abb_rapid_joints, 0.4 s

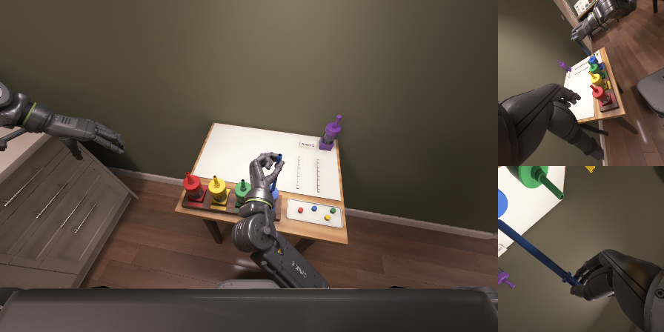R joints -4 6 -52 127 -75 -68 -32, 421 -72 1154, 67 -74 -2, 74 67 0, 7, tips 13 29 105, 19 48 106, 4 49 106, -8 33 56, -18 33 50. L joints -49 98 42 95 130 -68 -74, 437 392 1167, 0 1 -100, -26 97 0, 81, tips 13 10 103, 18 -89 104, 3 -90 105, -11 -90 102, -24 -88 86. Torso joints 898. Base. Head 0 55. Camera 125 3 1557, 57 0 -82, 0 -100 0
T_ROB_R: MoveAbsJ [-4.0,6.0,-51.8,127.2,-74.6,-67.7,-32.5], vmax, fine, tool0;
T_ROB_R: g_MoveTo 7.1;
T_ROB_R: Set_thumb [13.0,29.2,105.4];
T_ROB_R: Set_index [19.1,48.5,106.0];
T_ROB_R: Set_middle [4.1,49.4,105.8];
T_ROB_R: Set_ring [-7.9,33.5,55.8];
T_ROB_R: Set_little [-17.8,33.1,50.4];
T_ROB_L: MoveAbsJ [-49.1,98.3,41.9,95.3,129.9,-68.0,-73.5], vmax, fine, tool0;
T_ROB_L: g_MoveTo 80.6;
T_ROB_L: Set_thumb [12.7,10.4,103.3];
T_ROB_L: Set_index [17.7,-89.1,104.2];
T_ROB_L: Set_middle [3.4,-89.6,105.2];
T_ROB_L: Set_ring [-10.5,-90.1,102.1];
T_ROB_L: Set_little [-23.7,-87.9,85.7];
Set_torso [898.2];
Set_base [0.0,0.0,0.0];
Set_head [0.0,55.0];

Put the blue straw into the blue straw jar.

T_ROB_R: MoveAbsJ [-4.4,6.7,-52.9,125.5,-76.3,-66.6,-30.1], vmax, fine, tool0;
T_ROB_R: g_MoveTo 0.0;
T_ROB_R: Set_thumb [13.8,43.5,100.7];
T_ROB_R: Set_index [17.9,39.8,102.8];
T_ROB_R: Set_middle [3.7,44.3,104.1];
T_ROB_R: Set_ring [-8.0,33.5,55.9];
T_ROB_R: Set_little [-17.4,33.2,50.1];
Set_base [0.1,0.1,0.0];
